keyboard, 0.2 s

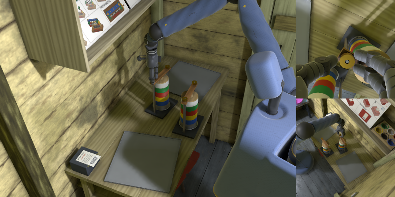R -30 1143 1516, -1 100 0, 12 0 99, 29, tips 0 -27 176, 15 25 177, -15 26 178. Base. Camera 1432, -3 65 76, 100 5 0

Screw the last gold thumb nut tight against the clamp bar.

> q13 x8 thumb 0 3 0 index 0 -2 0 middle 0 -2 0
